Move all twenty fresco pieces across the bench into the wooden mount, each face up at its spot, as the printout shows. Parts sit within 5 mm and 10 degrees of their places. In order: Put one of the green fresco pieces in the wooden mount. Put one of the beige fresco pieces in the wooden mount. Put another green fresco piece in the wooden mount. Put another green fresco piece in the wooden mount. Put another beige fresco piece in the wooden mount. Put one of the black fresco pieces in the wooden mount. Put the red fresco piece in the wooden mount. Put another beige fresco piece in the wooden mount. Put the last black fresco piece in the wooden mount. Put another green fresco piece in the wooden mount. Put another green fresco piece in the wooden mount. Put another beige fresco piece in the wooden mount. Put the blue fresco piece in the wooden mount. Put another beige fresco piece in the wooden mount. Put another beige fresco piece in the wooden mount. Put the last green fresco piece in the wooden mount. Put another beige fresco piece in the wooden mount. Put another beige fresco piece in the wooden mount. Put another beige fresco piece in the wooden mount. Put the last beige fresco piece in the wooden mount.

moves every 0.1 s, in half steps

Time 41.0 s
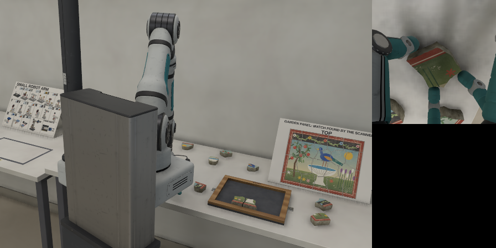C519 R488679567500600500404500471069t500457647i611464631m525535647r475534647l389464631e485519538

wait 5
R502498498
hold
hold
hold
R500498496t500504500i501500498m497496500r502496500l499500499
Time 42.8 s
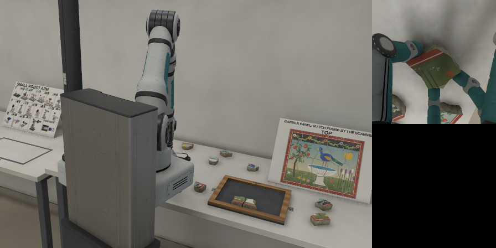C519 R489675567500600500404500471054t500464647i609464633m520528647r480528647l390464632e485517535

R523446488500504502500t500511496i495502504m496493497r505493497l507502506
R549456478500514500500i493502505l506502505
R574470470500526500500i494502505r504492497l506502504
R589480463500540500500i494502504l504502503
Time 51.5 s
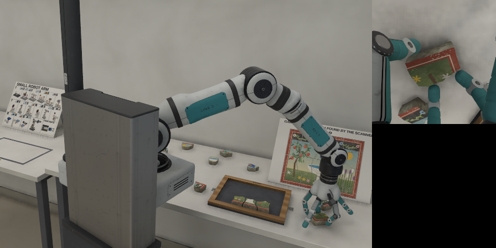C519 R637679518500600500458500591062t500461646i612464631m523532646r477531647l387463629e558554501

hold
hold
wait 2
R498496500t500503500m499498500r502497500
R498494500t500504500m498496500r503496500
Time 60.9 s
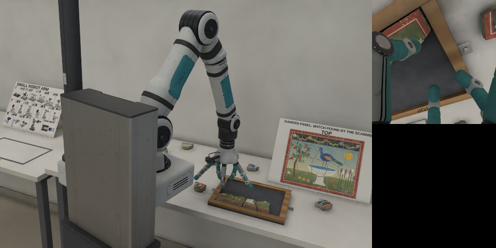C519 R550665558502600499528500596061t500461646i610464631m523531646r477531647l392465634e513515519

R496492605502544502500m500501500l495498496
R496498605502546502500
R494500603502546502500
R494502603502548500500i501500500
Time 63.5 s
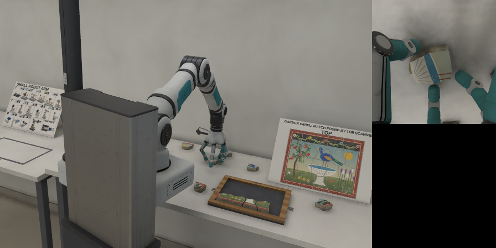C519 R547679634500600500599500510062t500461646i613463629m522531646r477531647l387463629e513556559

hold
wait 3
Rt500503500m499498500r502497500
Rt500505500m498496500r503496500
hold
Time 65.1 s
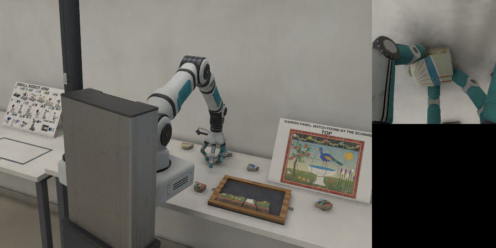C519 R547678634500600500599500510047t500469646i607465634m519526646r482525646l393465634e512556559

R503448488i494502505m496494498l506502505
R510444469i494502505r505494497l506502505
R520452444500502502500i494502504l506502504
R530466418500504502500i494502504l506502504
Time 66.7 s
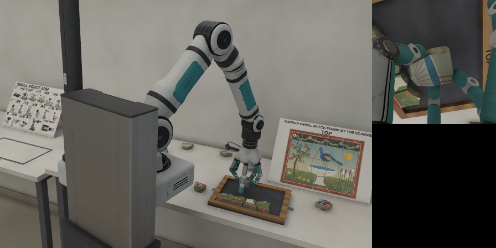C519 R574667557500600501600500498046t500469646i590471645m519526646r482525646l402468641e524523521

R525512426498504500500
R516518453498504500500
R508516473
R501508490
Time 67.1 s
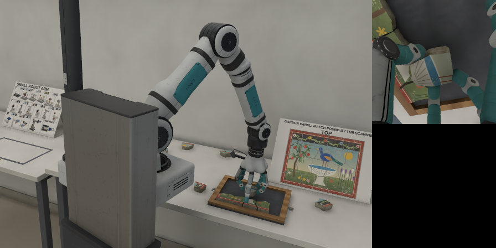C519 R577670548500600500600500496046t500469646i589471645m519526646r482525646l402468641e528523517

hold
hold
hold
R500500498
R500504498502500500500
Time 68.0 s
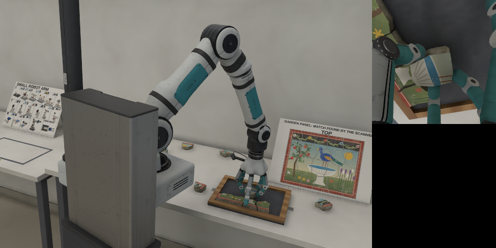C519 R577673548500600500600500496046t500469646i589471645m519526646r482525646l402468641e530525517

R498508498
R500508498
R500508498
R500506498
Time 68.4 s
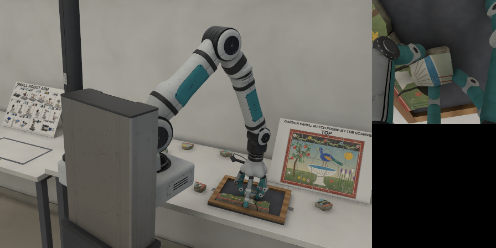C519 R577675548500600500600500496046t500469646i589471645m519526646r482525646l402468641e531526518

R498506498
R498508500
R500508500r504493497
R500508498
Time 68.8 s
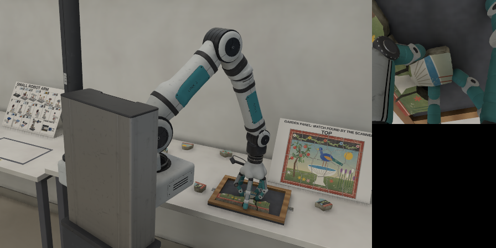C519 R577677548500600500600500496046t500469646i589471645m519526646r482525646l402468641e532527519

R500506498
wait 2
Rt500506498m497496498r503496498
Rt500502499m499499499r501498499
Rt500499500m500501500r500501500l499500500
hold
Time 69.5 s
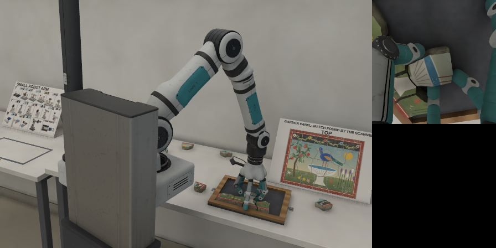C519 R577678548500600500600500496048t500468646i589471645m519526646r481525646l401468641e532528519

Rt500499500m501501500r500501500
Rr499501500
Rt500498500m501502500r499502500l501500501
Rm501501500
Ri503499499r499501500l499499499
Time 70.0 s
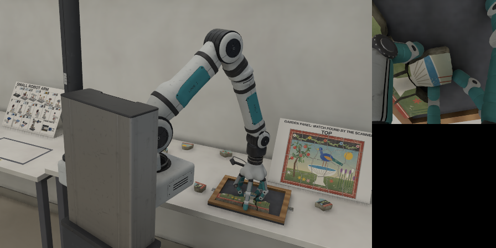C519 R577678548500600500600500496052t500466646i589471645m520528646r480527646l401468641e532528519

Rt500499500i512496494r499501500l492498494
Ri513495492m501501500l491497493
Ri515495490
Ri512496491r500501500l490497491
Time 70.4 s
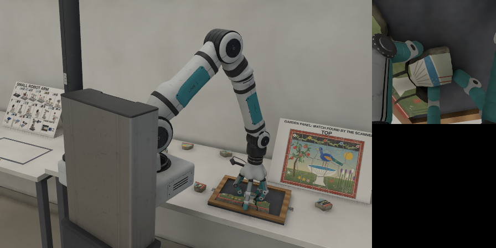C519 R577678548500600500600500496054t500465646i602467638m521529646r479528646l396466637e532528519

R498494498t500498500i510497492m501502500r499502500
R500476498t500495500m503504500r497504500
R506456498502498500500i503499497
R528448496502494500500l495498495
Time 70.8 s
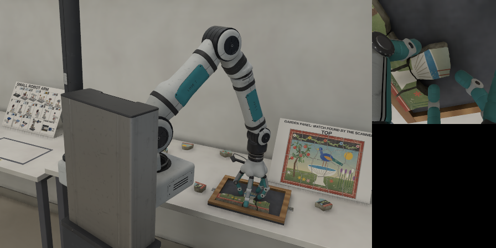C519 R577673548500600501600500496062t500461647i612464630m523532646r477531646l393465634e530525517

R552452494500490500500
R576466494498482500500l495498495
R594478493500476500500
R600490492500472500500
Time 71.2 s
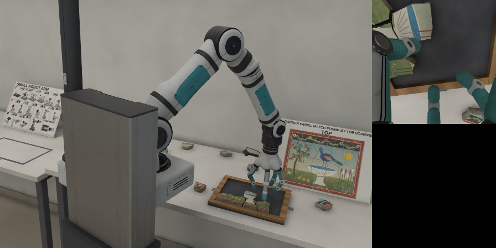C519 R593665547500600501600500509064t500460647i612464629m524533646r476532646l392465633e534527514

R600496492500470500500
R598500493500470500500l498499498
R600502492500470498500
R600504492500470498500
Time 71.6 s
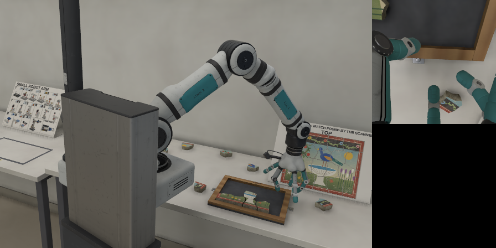C519 R615666546499600501595501532064t500460647i612464629m524533646r476532646l392465634e544537514

R598504493500470498500
R598504493500470498500
R596504493500470498500
R588504493500472498500
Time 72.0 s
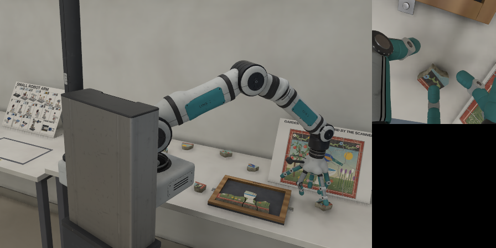C519 R637667545499600500585501553065t500460647i612464629m524533646r476532646l392464634e554554513

R576502494500474498500
R556500496500480498500
R538500497502488498500
R518498499502494498500
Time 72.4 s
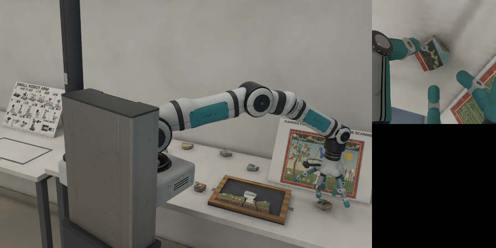C519 R650668544499600500576501565065t500460647i612464629m524533646r476532646l392464634e560569512

hold
R498496500
hold
R498500500
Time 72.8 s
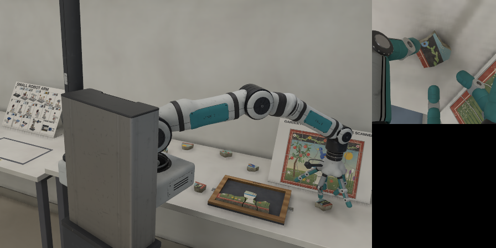C519 R651668544500600501575500566065t500460647i612464629m524533646r476532646l392464634e560570512

R498512500
R498526500
R496538500
R496544500
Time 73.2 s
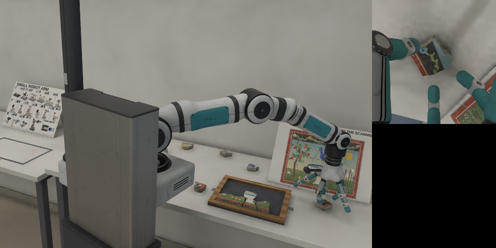C519 R651674544499600500576500566065t500460647i612464629m524533646r476532646l392464634e561573513

R498538500
R498526500
hold
R498502498
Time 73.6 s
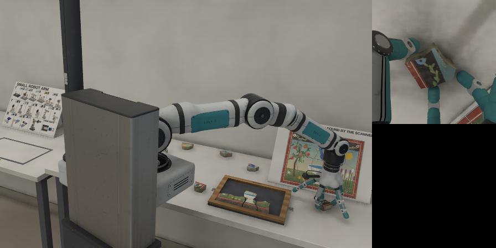C519 R651680544500600501576500566065t500460647i612464629m524533646r476532646l392464634e562578513

hold
hold
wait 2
R496496500
hold
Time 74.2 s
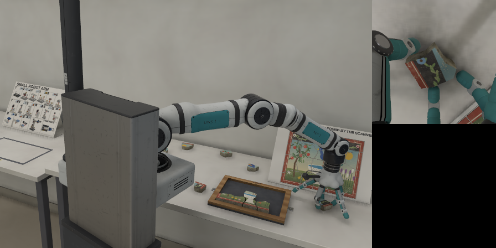C519 R651680544500600501576500566065t500460647i612464629m524533646r476532646l392464634e562578513

R496496500
hold
hold
Rt500502500r501499500l495499495
Rt500505500m498497500r503496500
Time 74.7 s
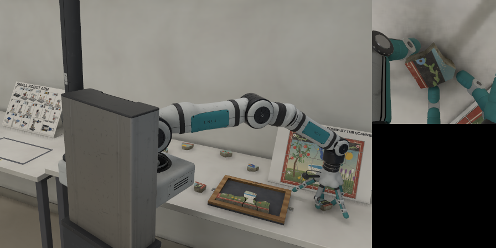C519 R651680544500600501576500566063t500461646i612464629m524533646r476532646l392465633e562578513

hold
Rt500505500r503496500
Rt500505500m498497500r503496500
Rt500505500m498497500r503496500
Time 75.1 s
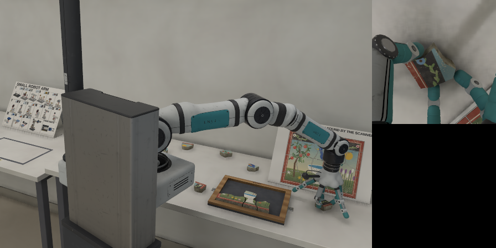C519 R651680544500600501576500566053t500467647i612464629m521529646r480527647l392465633e562578513

Rt500500501r503496500
Rt500499500m498497501r500501500
R498494500m498497500
R496476500m499499500
R496454500t500506498m499499499r503496499l496499496
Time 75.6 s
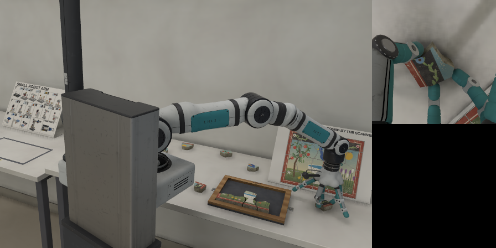C519 R651678544500600500576500566052t500466647i612464629m520527647r480528647l392465633e561576513

R490448503500498500500t500509497i496501504m497497498r505493498l498499499
R480456505498492500500t500510497i494502505m496495498r506492497l502501502
R467468511498480500500t500498501i501500499m500500501r500500501l496499496
R457476513500468500500t500499502i503499497m499499501r500500501
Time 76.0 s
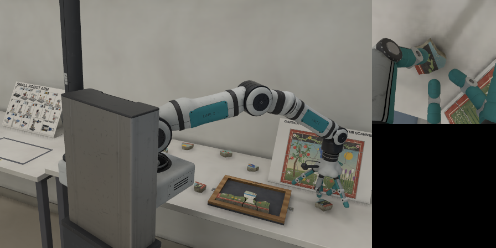C519 R647669546500600500570500571038t500474644i608465633m517523645r485522645l391465633e559566514

R449482516500456500500t500500502m499498501r501499501
R443484520500446500500t500503501r502497501
R442488522500438500500t500504500m498496500r502496500
R443492520500436500500t500505500m498497500r502496500
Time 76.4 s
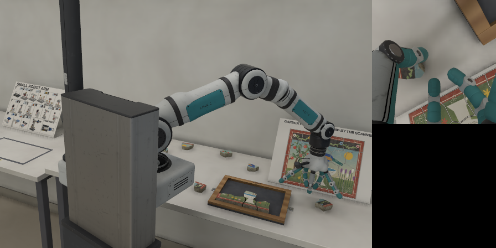C519 R636666550500600500538500593035t500475647i612464629m516522646r485521647l391465633e553553516

R443494518500438502500t500505500m497497500r503495500
R441496518500438502500t500505500m497497500r503496500
R441496520500438500500t500505500m497497500r503496500
R441496520500436500500t500505500m498496500r503496500
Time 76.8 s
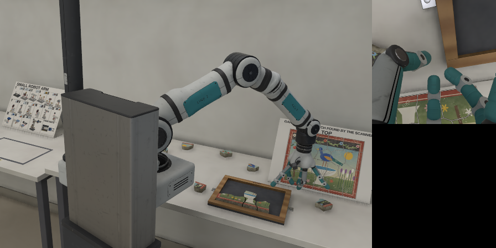C519 R623665554500600500491500600024t500481647i613464629m513518646r488516647l391465633e547545518

R443498520500436500500t500505500m498496500r503496500
R443500520500438500500t500505500m497496500r504496500
R443500518500438502500t500505500m497496500r504495500
R443500518500436502500t500505500m497496500r504495500
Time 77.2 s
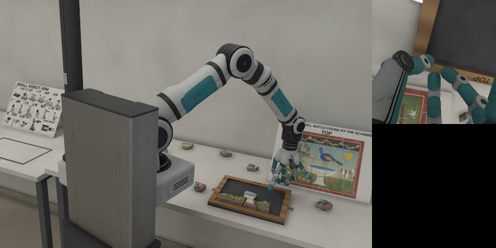C519 R611666559500600500446500584013t500487647i613464629m510514647r492511647l391465633e542538520

R443502518500438500500t500505500m497496500r504495499
R445502520500438500500t500505500m497496500r504494501
R451502518500438500500t500505500m497496500r504494502
R457504515500438500500t500504500m496495500
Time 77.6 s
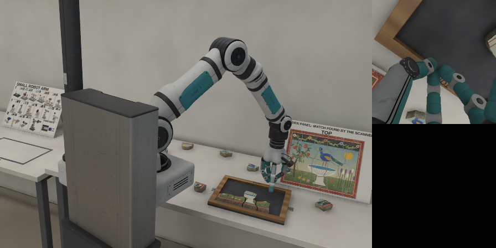C519 R599666563500600500413500550003t500493647i613464629m508510648r495506650l391465633e537534522

R465508511500444502500m495495499
R473510508500454502500m494493501
R484512503500468500500t500505497i500500501m496496497r505495497
R490510501500480500500t500507496i497501503m495495495r507493496l498499498
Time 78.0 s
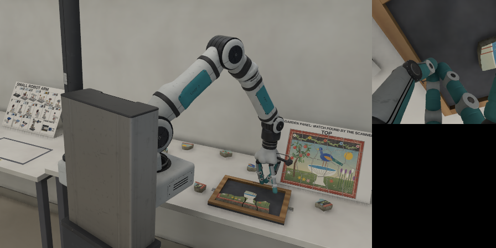C519 R594669565500600499401500517000t500494648i613463629m507506651r494505651l391465633e535534524

R496506498t500509495i495502505m494495493r508492495l500499500
R498500498500498500500t500509495i494502505m494494494r509491494l503500502
R500498498i495502504l504501503
Rt500509495i495501504m493494495l505502504
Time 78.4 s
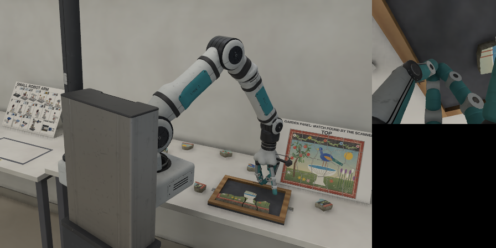C519 R593670565500600499401500513000t500495647i606466635m507506648r495505651l395465635e535534524

Ri494502505l506502505
Ri494502504l506502504
Ri498501502l504501503
R500500498i499500500l501501501
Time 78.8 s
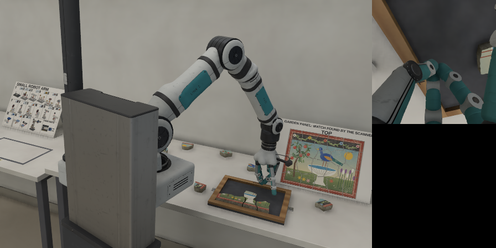C519 R593670565500600499401500513000t500495647i601468639m507506648r495505651l400467640e535534524

Ri498501501l502501501
Rl499500500
Ri496501502
Ri496501502l501500501
Ri496501502l502501501
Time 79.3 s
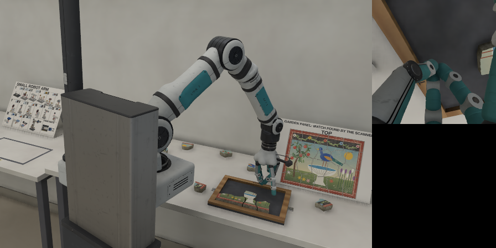C519 R593670565500600499401500513000t500495647i596469642m507506648r495505651l400468640e535534524

Rt500507496m494495495r508492495
Rt500494499i505498497m501505498r500502499l496499497
Rt500476501i514495491m510517500r488518500l490497493
Rt500466501i515495489m514523501r483525498l483494486
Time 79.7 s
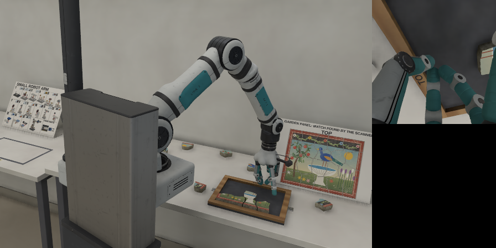C519 R593670565500600499401500513017t500481647i604466637m511514647r492510651l398467639e535534524

Rt500474500i511496491m515522500r484524495l487496489
Rt500485499i504499496r488518498l492497493
Ri507498494r494510498l494498495
Rl496499496
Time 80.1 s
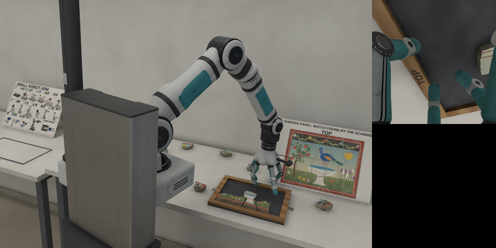C519 R593670565500600499401500513062t500460647i609464633m523532646r478531647l389464631e535534524

Rl497499497
Ri503499497l497499497
Rl497499497
Rl497499497
hold
Rl497499497
hold
R506496496t500498500m501502500r498501500
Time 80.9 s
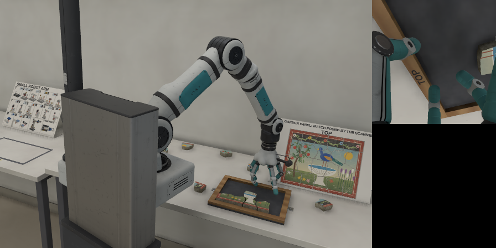C519 R593670565500600499401500513064t500460647i612464630m524532646r477533647l388464630e535534524

R521492490500504500500t500495500m503505500r496504500
R539488481500508500500t500492500m505507500r495507500
R562484469500512500500
R577480462500516500500
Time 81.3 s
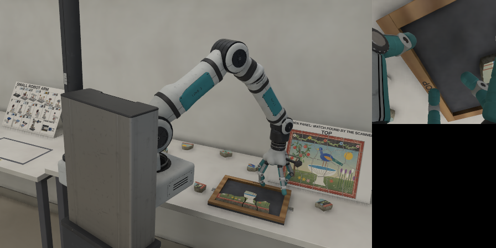C519 R604667560499600499402500520080t500452647i612464630m528539646r472539647l388464630e539536522

R585476459502520500500
R589476459502520498500
R589476459500520498500
R587476461500520500500
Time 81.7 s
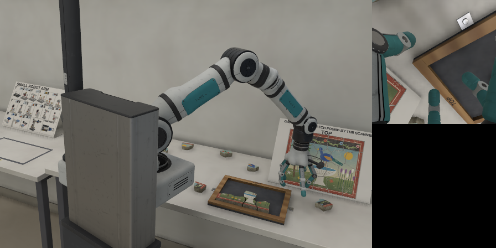C519 R624662552500600500406500534081t500451647i612464630m529540646r472540647l388464630e546542517

R587474461500520500500
R587476459500520498500
R587476459500520498500
R585476461500520498500
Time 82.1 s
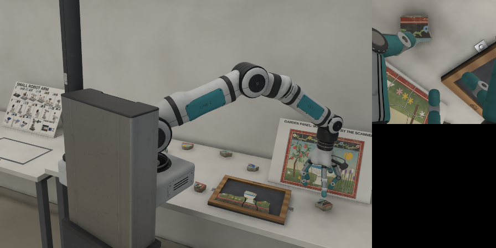C519 R643657544499600500412500548081t500451647i612464630m529540646r472540647l388464630e554552512

R576478464500520498500
R564482469500516498500
R547486478500512498500
R529490486500508500500
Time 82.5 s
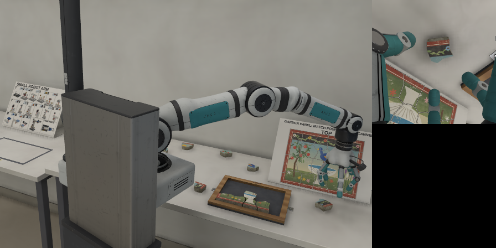C519 R656654538500600500418500558081t500451647i612464630m529540646r472540647l388464630e561567509

hold
hold
R496498500500500498500
hold
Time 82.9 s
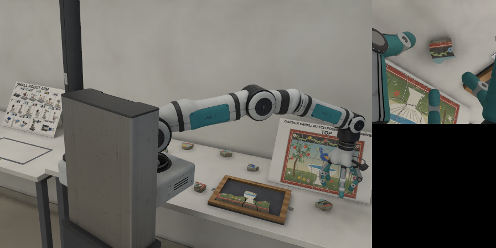C519 R657654538500600500419500559081t500451647i612464630m529540646r472540647l388464630e561570509

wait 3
R498496500
hold
R496496500
hold
